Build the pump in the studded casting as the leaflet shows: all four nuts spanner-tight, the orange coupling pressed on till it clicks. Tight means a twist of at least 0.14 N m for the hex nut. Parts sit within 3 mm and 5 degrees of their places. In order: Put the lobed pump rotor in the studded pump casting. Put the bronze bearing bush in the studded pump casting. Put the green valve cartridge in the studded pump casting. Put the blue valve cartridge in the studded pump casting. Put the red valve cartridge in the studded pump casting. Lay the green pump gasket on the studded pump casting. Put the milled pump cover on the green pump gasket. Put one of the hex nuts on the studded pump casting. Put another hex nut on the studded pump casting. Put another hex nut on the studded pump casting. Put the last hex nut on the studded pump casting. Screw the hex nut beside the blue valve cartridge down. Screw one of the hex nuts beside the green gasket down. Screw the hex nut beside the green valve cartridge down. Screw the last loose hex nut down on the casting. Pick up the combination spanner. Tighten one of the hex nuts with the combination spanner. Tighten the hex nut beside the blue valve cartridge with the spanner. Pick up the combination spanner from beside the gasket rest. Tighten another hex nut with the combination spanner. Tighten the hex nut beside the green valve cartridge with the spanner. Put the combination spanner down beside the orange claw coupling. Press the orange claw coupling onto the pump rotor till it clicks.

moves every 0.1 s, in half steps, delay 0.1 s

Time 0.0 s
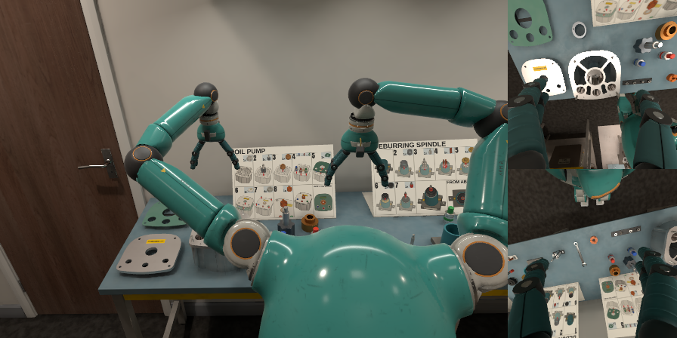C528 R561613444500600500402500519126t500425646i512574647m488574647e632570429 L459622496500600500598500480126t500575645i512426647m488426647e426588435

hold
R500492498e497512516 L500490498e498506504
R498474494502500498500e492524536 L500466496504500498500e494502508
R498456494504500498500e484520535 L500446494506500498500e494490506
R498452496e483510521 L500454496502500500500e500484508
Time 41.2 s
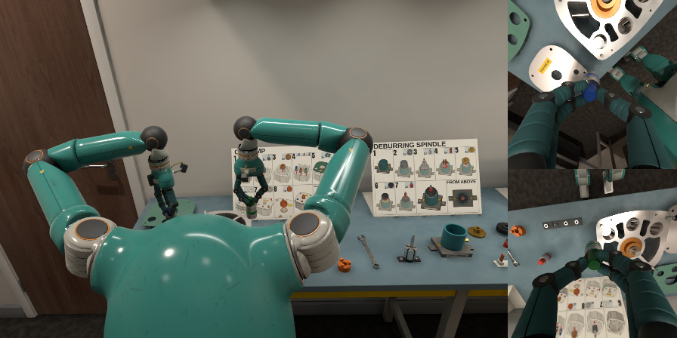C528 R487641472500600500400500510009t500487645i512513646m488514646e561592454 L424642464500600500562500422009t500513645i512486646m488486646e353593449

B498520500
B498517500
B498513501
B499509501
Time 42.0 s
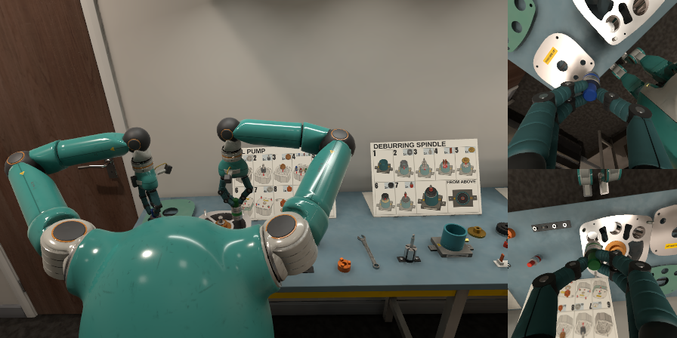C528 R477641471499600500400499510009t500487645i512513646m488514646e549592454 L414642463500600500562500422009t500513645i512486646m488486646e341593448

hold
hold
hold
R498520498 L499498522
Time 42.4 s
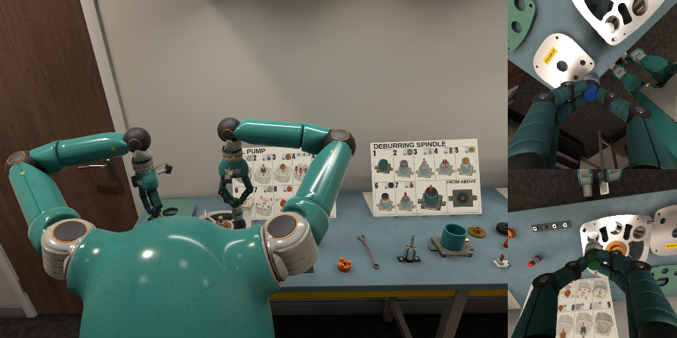C528 R477641471499600500400499510009t500487645i512512646m488514646e550592454 L414642463500600500562500422009t500513645i512486646m488486646e341593448

R498542498 L497498542
R498552498 L495500544
R496546498500498498500 L496500534
R498536498 L499498520
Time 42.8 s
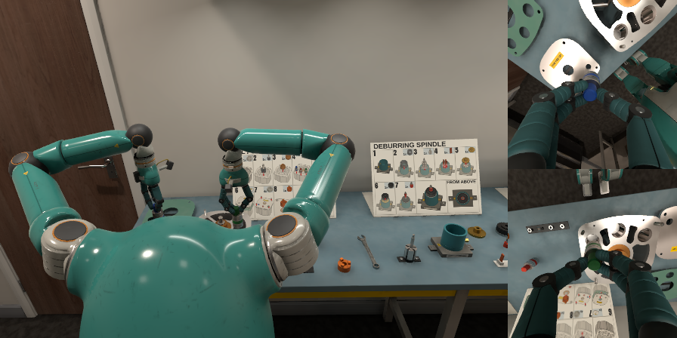C528 R477650471500600500400500510009t500487645i512513646m488514646e550595455 L413642471500600499562499422009t500513645i512486646m488486646e342594450

R498524498500500500500 L499498510
R500516498
R500508500 L500498500
R500502500
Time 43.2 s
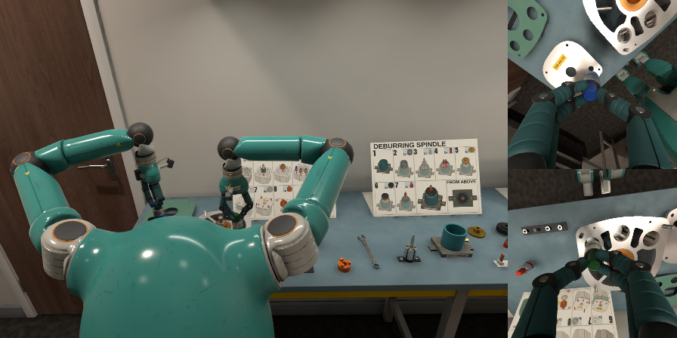C528 R476655470500600500400500509009t500487645i512513646m488514646e549599456 L413642473500600500562500422009t500513645i512486646m488486646e343595450

hold
hold
R502500496500500502500
R506502494
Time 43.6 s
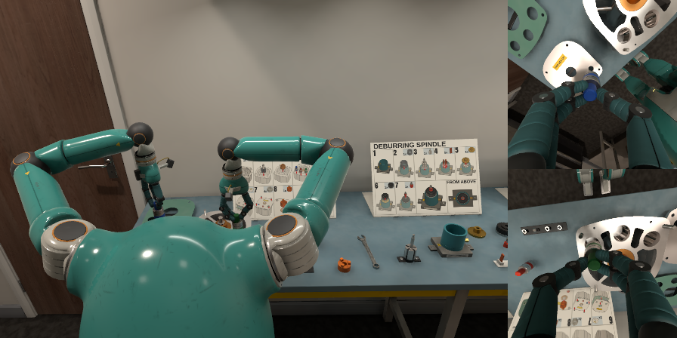C528 R476656470500600500400500509009t500487645i512513646m488514646e549599456 L413641473500600500562500422009t500513645i512486646m488486646e343595450

R504504496500500502500
R502506498
R500506500
R500508500
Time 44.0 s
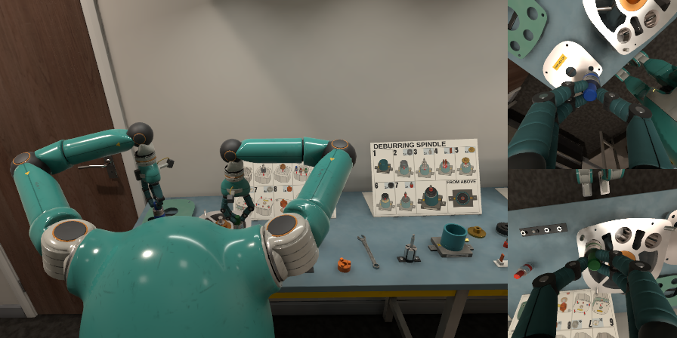C528 R477657470499600500400499509009t500487645i512513646m488514646e551600455 L413641473500600500562500422009t500513645i512486646m488486646e343595450

R500510500
R500512500
R500520500
R500532498
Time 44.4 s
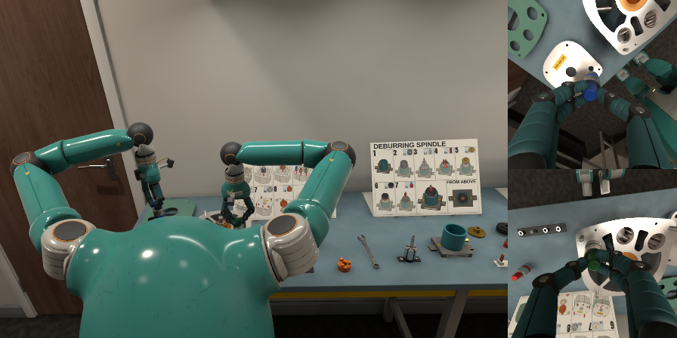C528 R477660470499600500400499509009t500487645i512513646m488514646e551601455 L413641473500600500562500422009t500513645i512486646m488486646e343595450

R500540498
R500540500
R500534500e500514502
R500526500e498508502
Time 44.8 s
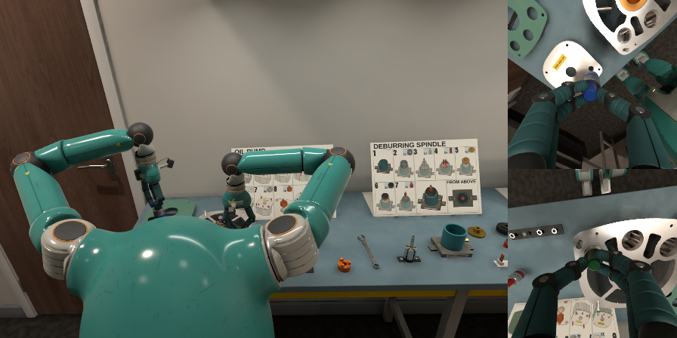C528 R477669470499600500400499509009t500487645i512513646m488514646e551606456 L413642473500600500562500422009t500513645i512486646m488486646e343595450

R500514498
hold
Rt500514494
hold
R500502500t500511495i500492497m500491497
Rt500504498i500497499m500497499
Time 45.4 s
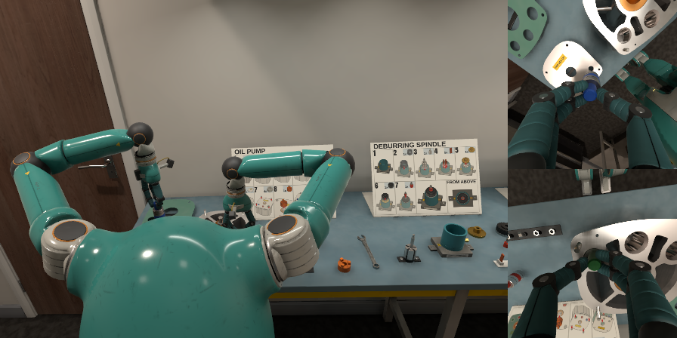C528 R477671470499600500400499509009t500487644i512512646m488514646e551607456 L413641473500600500562500422009t500513645i512486646m488486646e343595450

Rt500499500i500501500m500501500
Rt500498500i500502500m500502500
Rt500497500i500503500m500503500
Rt500496500i500504500m500504500
Rt500488500i500513500m500512500
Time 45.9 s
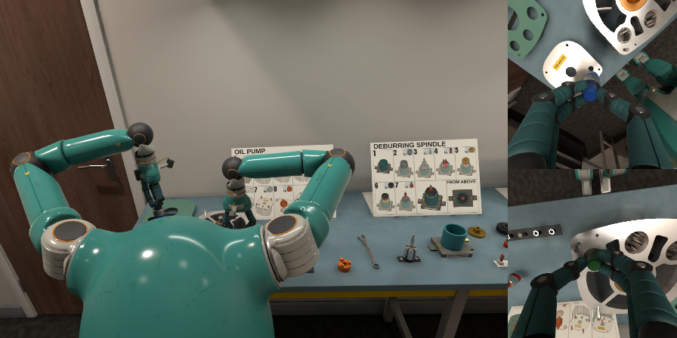C528 R477671470499600500400499509014t500484645i512515646m488516646e551607456 L413642473500600500562500422009t500513645i512486646m488486646e343595450

Rt500489501i500511501
Rm500508501
hold
hold
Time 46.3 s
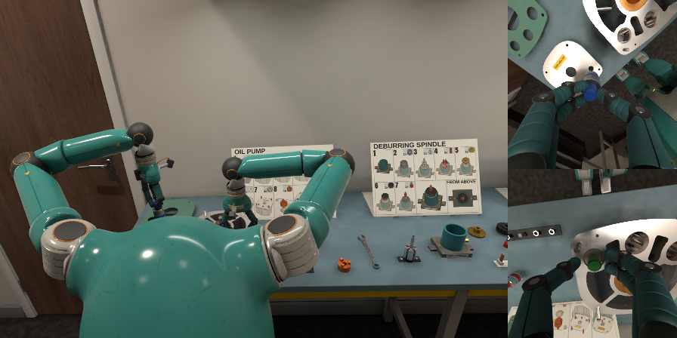C528 R477671470499600500400499509036t500473645i512525646m488526646e551607456 L413641473500600500562500422009t500513645i512486646m488486646e343595450

R500498500
hold
R500498500
R500494500 L504500500
R504470502 L526504498
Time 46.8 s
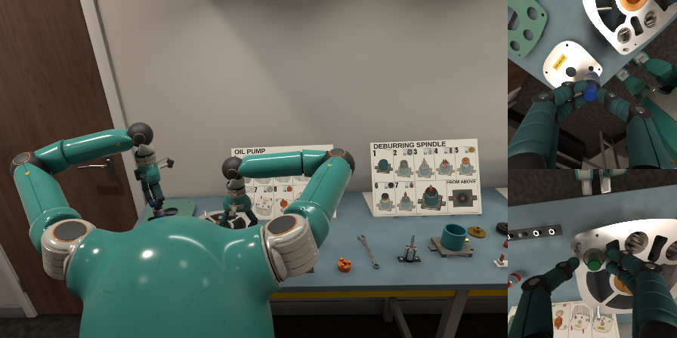C528 R477671470499600500400499509037t500472646i512526647m488528647e551607456 L413641473500600500562500422009t500513645i512486646m488486646e343595450

R514450505500502500500 L550508495500502500500
R547456513498512500500 L574512494
R581472523498522500500 L589516493e573500547
R600486528500530500500 L591520493e578500543
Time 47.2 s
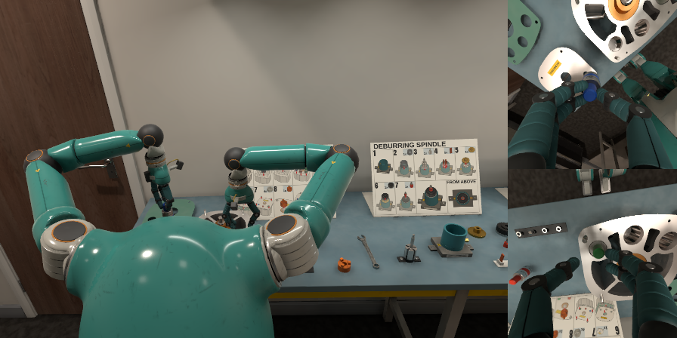C528 R481663471499600500401499513037t500472646i512526647m488528647e555603453 L423643472500600500561500421009t500513645i512486646m488486646e351595456

R600494530500534500500 L583522493500502500500e574504537
R598498530500536498500 L564528494
R598500530500538498500 L544534497
R598500530500538498500e541490448 L522532499
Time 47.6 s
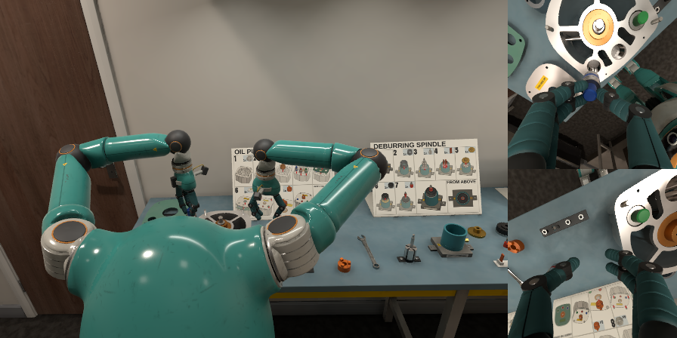C528 R503661478499600500407499537037t500472646i512526647m488528647e569602442 L441649471500600500561500421009t500513645i512486646m488486646e367597465

R600500530500536498500 L508526498
R600500528500536498500 L500516500
R598506528500536500500 L498512500
R595512528500536500500
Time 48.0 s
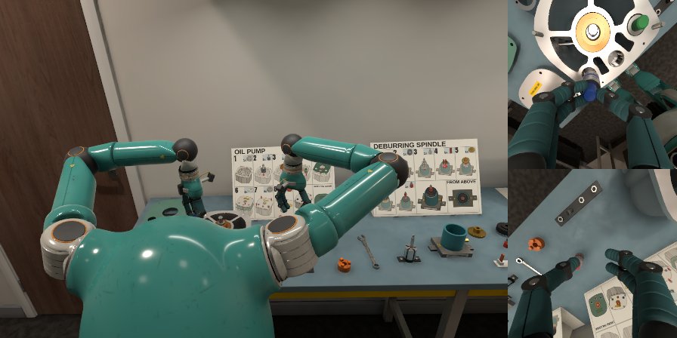C528 R525661484499600500421500561037t500472646i512526647m488528647e577601431 L443655471500600500561500421009t500513645i512486646m488486646e369600466

R587524525500534498500 L500498500
R559544518500528498500
R531556510502520498500
R512552505502510498500
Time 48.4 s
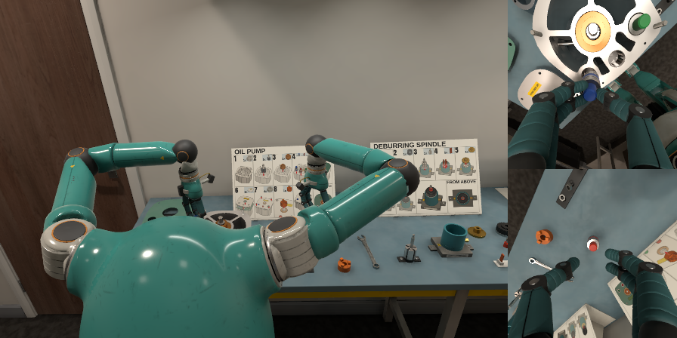C528 R542667490499600499439500579037t500472646i512526647m488528647e581603426 L443656471500600500561500421009t500513645i512486646m488486646e369600466

R502538500e500506502
R498524498
R498510500
R500504500
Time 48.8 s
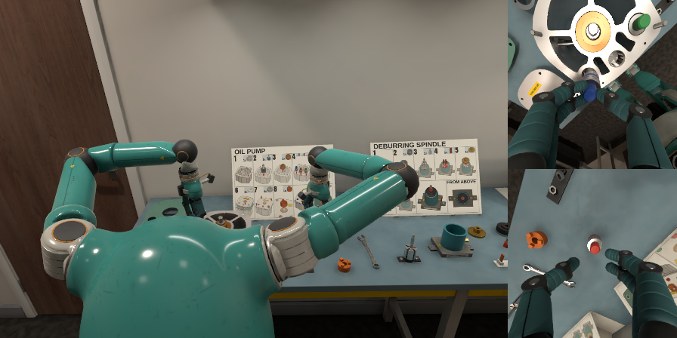C528 R544676490500600500442500582037t500472646i512526647m488528647e581605426 L443656471500600500561500421009t500513645i512486646m488486646e369600466

hold
hold
R500500500 L502504504504500502500
L502506506506500504500
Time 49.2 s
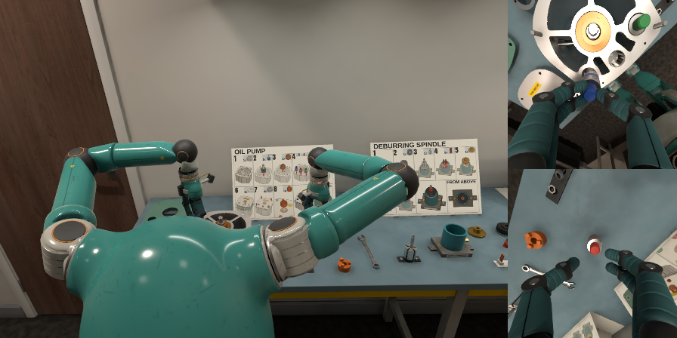C528 R544676490500600500442500582037t500472646i512526647m488528647e581605426 L443656471500600500561500421009t500513645i512486646m488486646e369600466

L502506504
L502506502
L500508500
L500508500
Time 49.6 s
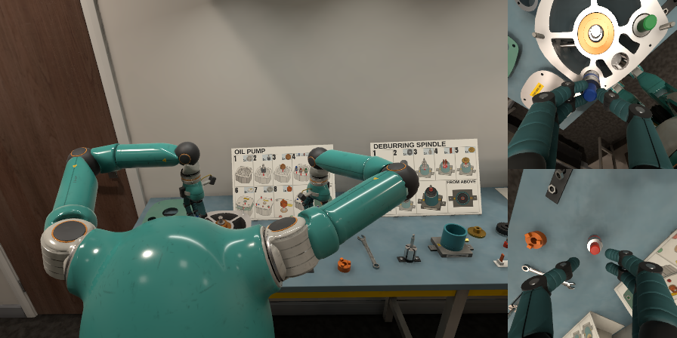C528 R544676490500600500442500582037t500472646i512526647m488528647e581605426 L444658472498600502561503421009t500513645i512486646m488486646e370600467

L500508500
L500512500
L498522500
L498532500
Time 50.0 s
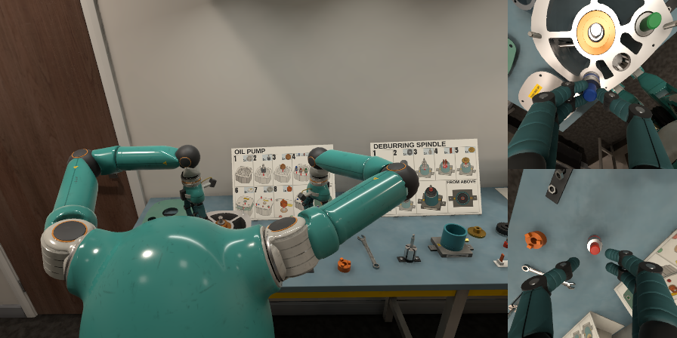C528 R544676490500600500442500582037t500472646i512526647m488528647e581605426 L444660472498600502561503421009t500513645i512486646m488486646e370602467

L500538500
L500540500
L500536500
L500526500
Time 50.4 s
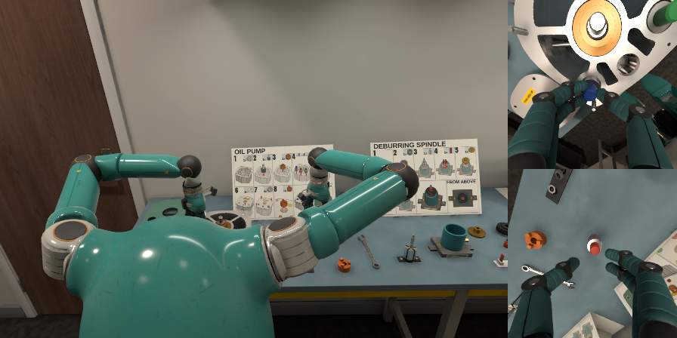C528 R544676490500600500442500582037t500472646i512526647m488528647e581605426 L443669472498600502561503421009t500513645i512486646m488487646e370606467

L500512498
hold
L500502500
hold
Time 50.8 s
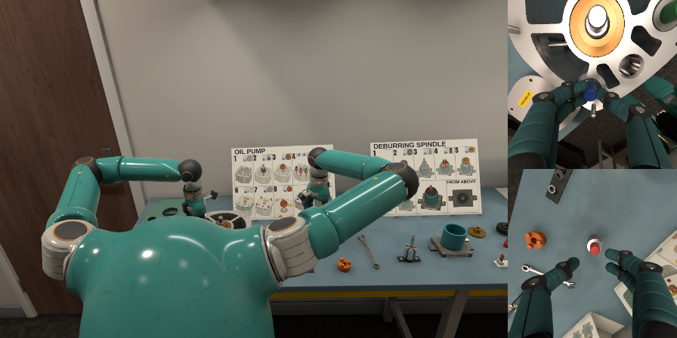C528 R544676490500600500442500582037t500472646i512526647m488528647e581605426 L444671472498600502561503421009t500513644i512486646m488487646e370608468

Lt500490496i500509497m500507497
Lt500497499i500503499m500503499
Lt500501500i500499500m500499500
Lt500502500i500498500m500498500
Lt500503500i500497500m500497500
Lt500504500i500496500m500496500
Lt500513500i500488500m500488500
Li500491500m500490500
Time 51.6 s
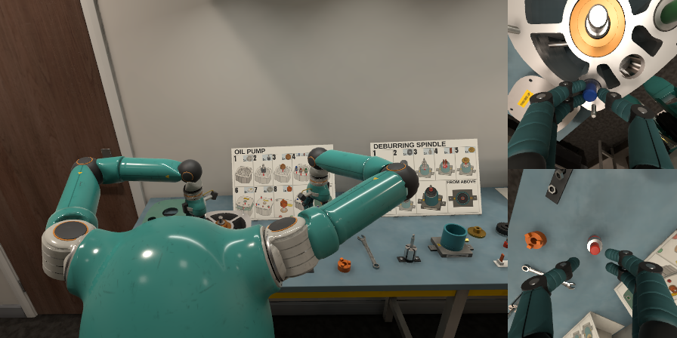C528 R544677490500600500442500582037t500472646i512526647m488528647e581605426 L443672472498600502561503421016t500516645i512482646m488483646e370609468

hold
hold
Lt500501501m500499501
hold
hold
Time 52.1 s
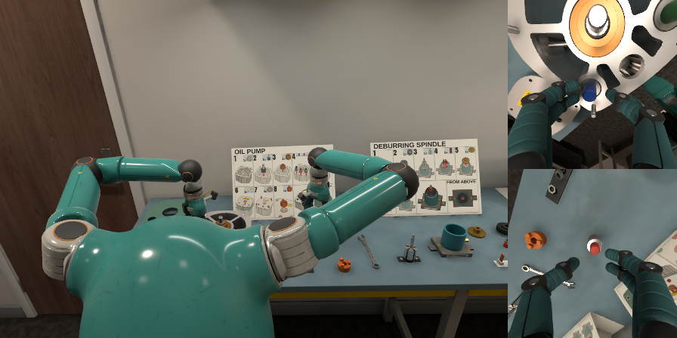C528 R544676490500600500442500582037t500472646i512526647m488528647e581605426 L444672472498600502561503421038t500528646i512473646m488473647e370609468

L500498500
L500492500
L498472502
L490452503
L461448510
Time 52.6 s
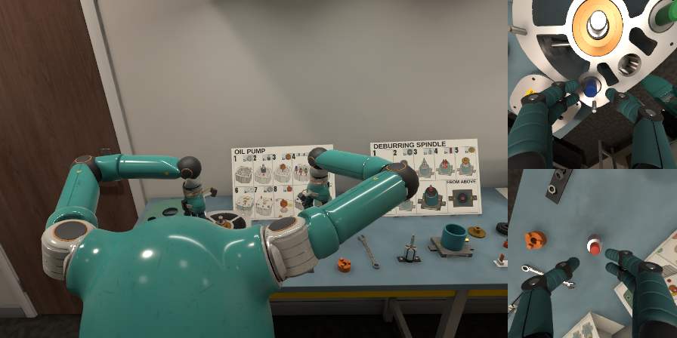C528 R544676490500600500442500582037t500472646i512526647m488528647e581605426 L443667472498600502561503421037t500528646i512473646m488473647e370607467

L431456520
L412470525
L408480527e422484457
L410484527
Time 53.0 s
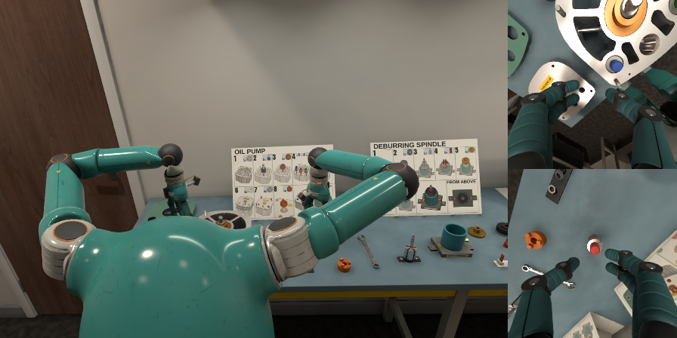C528 R544676490500600500442500582037t500472646i512526647m488528647e581605426 L428659476499600502561503421037t500528646i512473646m488473647e358602462

L414486525
L427490522
L439490520
L455492515
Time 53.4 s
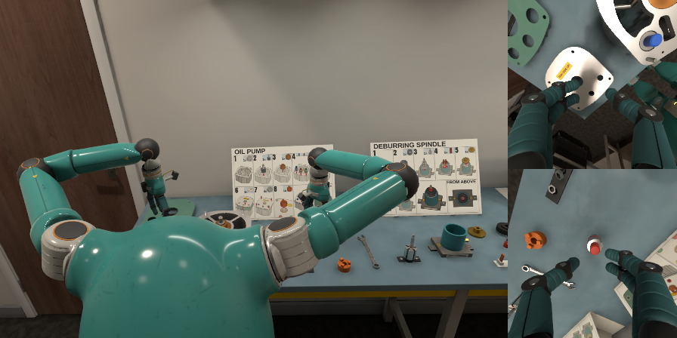C528 R544676490500600500442500582037t500472646i512526647m488528647e581605426 L410656481499600502561502421037t500528646i512473646m488473647e344600452

L469494510
L482496505
L490500501
L496500502
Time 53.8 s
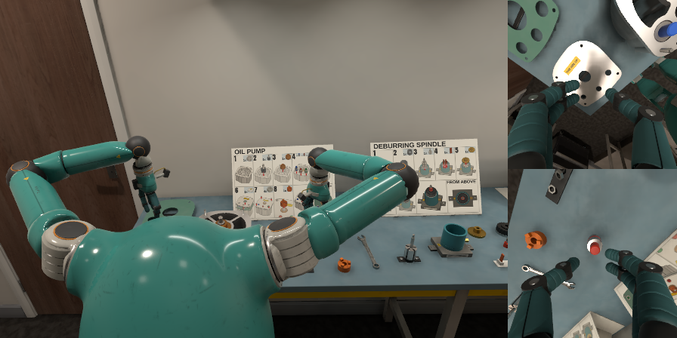C528 R544676490500600500442500582037t500472646i512526647m488528647e581605426 L404655483498600502561502421037t500528646i512473646m488473647e339600448

hold
L500500500
hold
R500504500
R496524502
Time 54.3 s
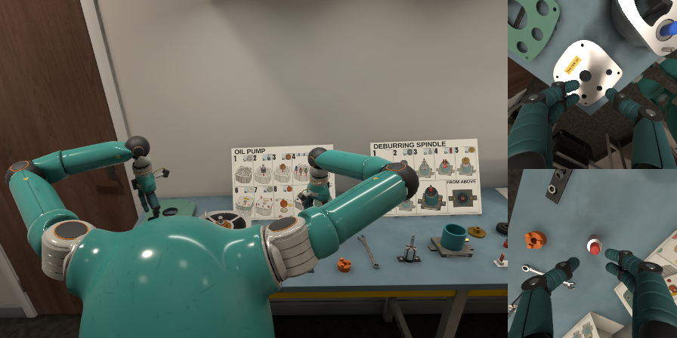C528 R544676490500600500442500582037t500472646i512526647m488528647e581605426 L404655483498600502561503421037t500528646i512473646m488473647e339600448

R494546502
R496556500
R498552500
R498532500
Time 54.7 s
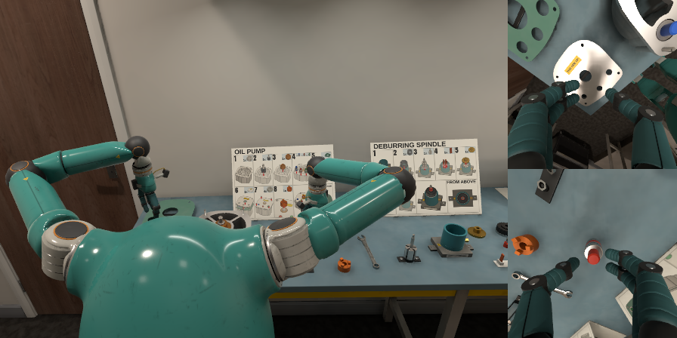C528 R543686490500600500442500582037t500472646i512526647m488528647e580609428 L404655483498600502561503421037t500528646i512473646m488473647e339600448

R500510500500500500500
hold
hold
Rt500504500i500496500m500495500
Rt500512500i500488500m500487500
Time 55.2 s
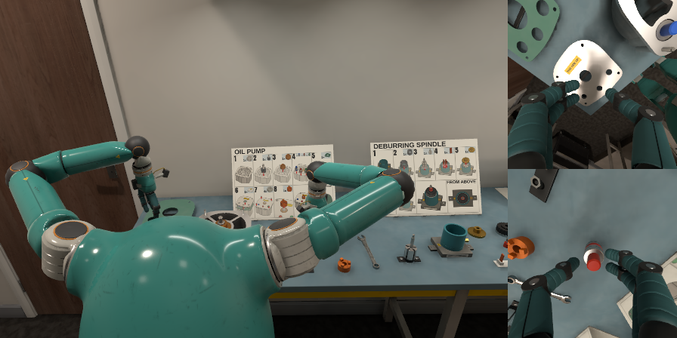C528 R543689490500600500442500582037t500472646i512526647m488527647e580611429 L404655483498600502561503421037t500528646i512473646m488473647e339600448

Rt500512500i500488500m500487500
Rt500503499i500497499m500497499
Rt500513495i500490496m500490496
Rt500504499i500497499m500496499
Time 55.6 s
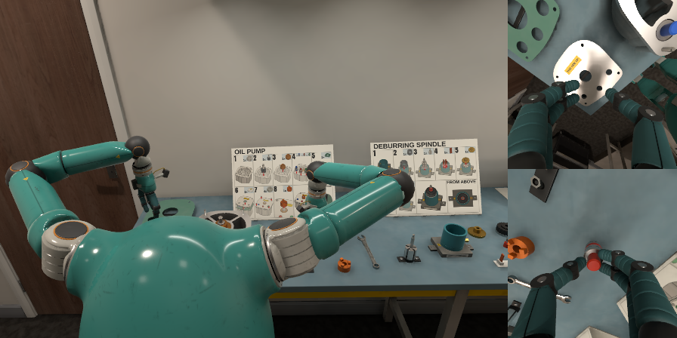C528 R543689490500600500442500582018t500482645i512517646m488517647e580611429 L404655483498600502561503421037t500528646i512473646m488473647e339600448

Rt500514495i500489497m500488496
Rt500522490i500483494m500481493
R500498500t500527485i500480491m500477490
R500492500t500524486i500483492m500479490
R500480502t500522488i500485493m500480491
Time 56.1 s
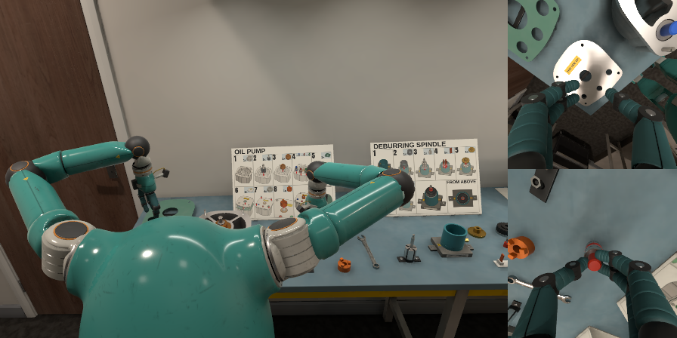C528 R543689490500600500442500582008t500487644i512511645m488514646e580611429 L404655483498600502561503421037t500528646i512473646m488473647e339600448

R500458502t500520490i500486494m500481492
R498436500t500519491i500487495m500482493
R498414500500498500500t500518491
R498400500500494500500t500517492i500488495m500483493
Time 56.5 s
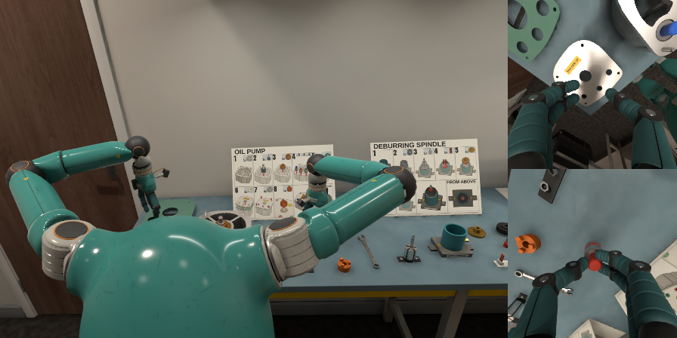C528 R543680491500600500442500582008t500487644i512512645m488514646e580607428 L404655483498600502561503421037t500528646i512473646m488473647e339600448

R494394498498488500500t500516492e496460494
R482398495498482500500t500515493i500489496m500484494e492462502
R461412490500480500500i500490496m500485494e490472507
R435428484500480500500t500514493e483478519
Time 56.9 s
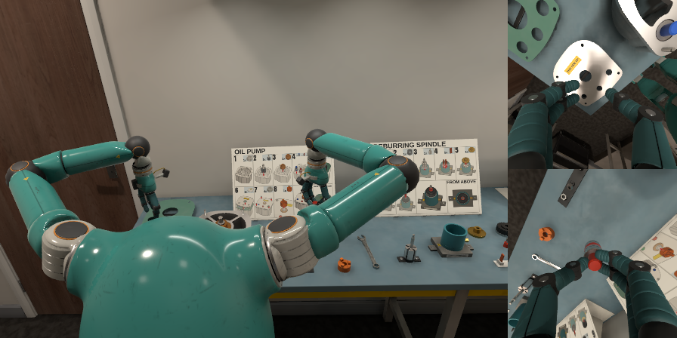C528 R541658490500600500435500576009t500487644i512512645m488514646e580599426 L404655483498600502561503421037t500528646i512473646m488473647e339600448

R415454479500480500500t500514494e478482527
R403480474498480500500i500491496m500486494e474490534
R400494472498482500500e470494540
R397496474500482502500t500513494i500491497
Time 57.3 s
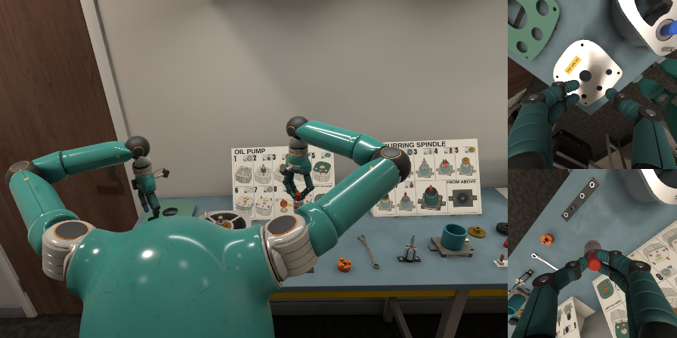C528 R524648485501600500424501565009t500487644i512512645m488514646e575596432 L404655483498600502561503421037t500528646i512473646m488473647e339600448

R398500472500480502500i500492497
R398498472500480500500m500487495
R398500472500480500500
R397498474500480502500
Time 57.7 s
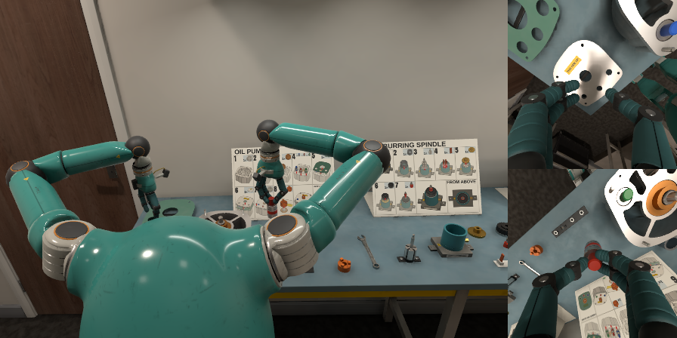C528 R502648479501600500416501554009t500487644i512512646m488514646e566595442 L404655483498600502561503421037t500528646i512473646m488473647e339600448

R398498472500480502500t500512495e435492548
R400498472500482500500e427488546
R400500472500482500500i500493497e421494545
R403504474500482502500e421498539
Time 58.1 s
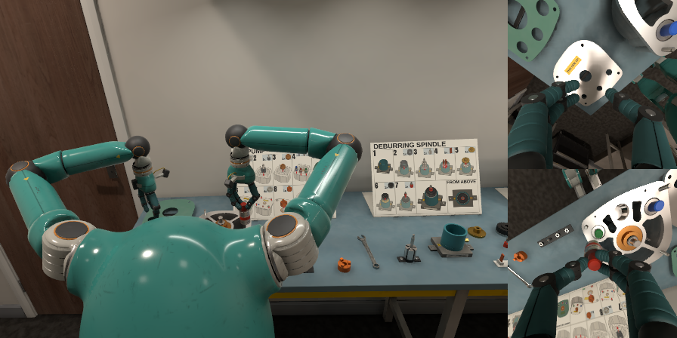C528 R480648473501600500409500541009t500487645i512512646m488514646e551594453 L404655483498600502561503421037t500528646i512473646m488473647e339600448

R415512477498486502500m500488495e428502532
R433518482500492500500
R463528490
R486532495
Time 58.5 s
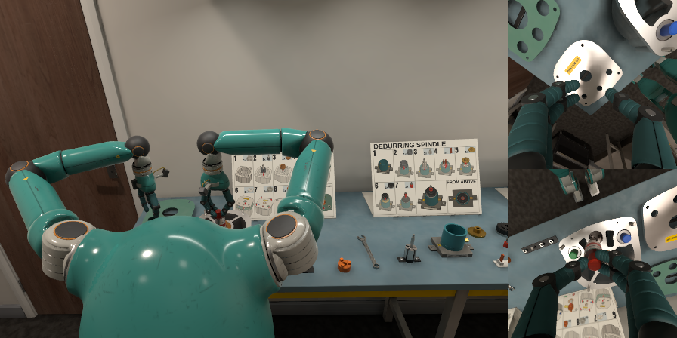C528 R461650468501600499405501531009t500487645i512512646m488514646e535594461 L404655483498600502561503421037t500528646i512473646m488473647e339600448

R498524498
R500512500
R500504500
hold
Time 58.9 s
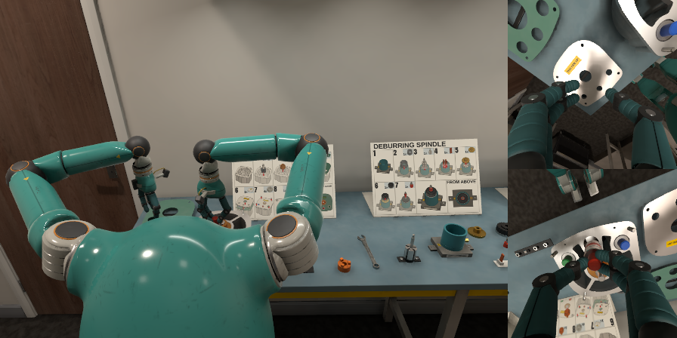C528 R459656467500600500405501531009t500487645i512512646m488514646e534597462 L404655483498600502561503421037t500528646i512473646m488473647e339600448

hold
hold
R504498494502500504500
R509500489504500506500
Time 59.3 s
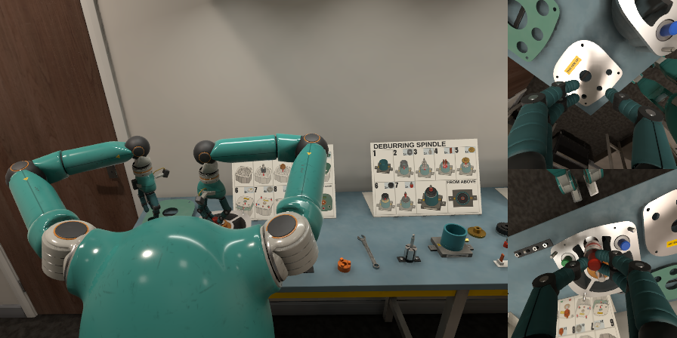C528 R459656467500600500405500531009t500487645i512512646m488514646e534597462 L404655483498600502561503421037t500528646i512473646m488473647e339600448

R507502490
R502506496
R500508500
R500508500
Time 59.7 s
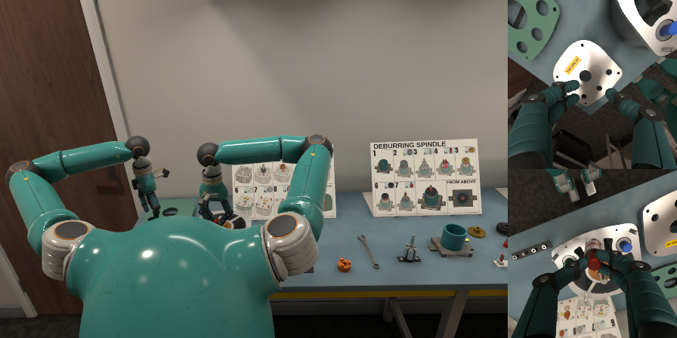C528 R460657466498600501405497531009t500487645i512512646m488514646e537598461 L404655483498600502561503421037t500528646i512473646m488473647e339600448

R500508500
R500512500
R500522500
R500532500
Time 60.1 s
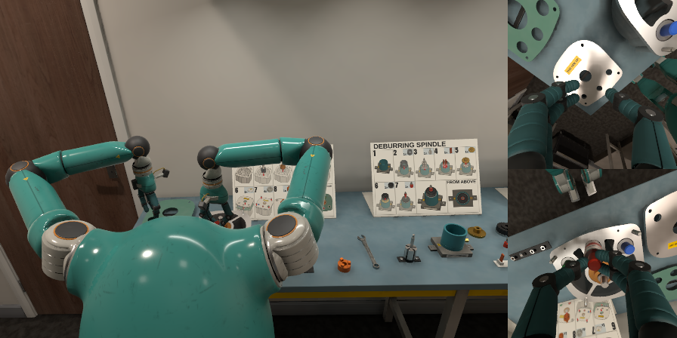C528 R460660466498600501405497531009t500487645i512512646m488514646e536599462 L404655483498600502561503421037t500528646i512473646m488473647e339600448

R500538500
R500540500
R500536498
R500528498
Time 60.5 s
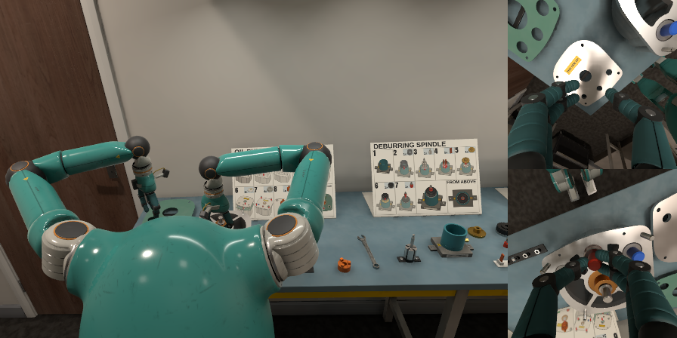C528 R460668466498600501405497531009t500487645i512512646m488514646e536604462 L404655483498600502561503421037t500528646i512473646m488473647e339600448

R500514500
hold
hold
Rt500509496i500495498m500490496 L491500521500496500500t500504500i500496501m500496500
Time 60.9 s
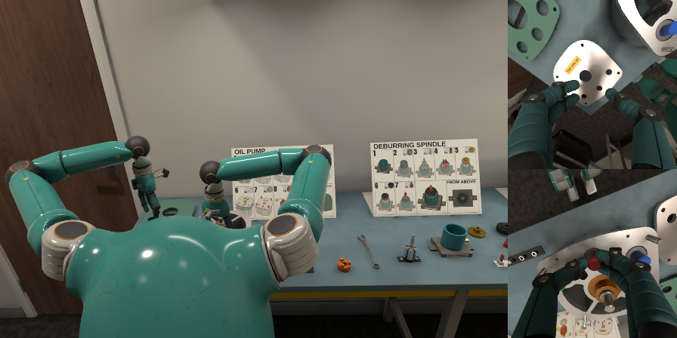C528 R460671465498600501405497531009t500487645i512512645m488514646e536607463 L404655483498600502561503421037t500528646i512473646m488473647e339600448

Rt500503499i500498500m500497499 L481500543500488500500t500508500i500492501m500492500
Rt500499500i500501500m500501500 L481500545500466500500i500492500
Rt500498500i500502500m500502500 L486500537502446500500
R500498500t500497500i500503500m500503500 L488500533502438500500e506494504
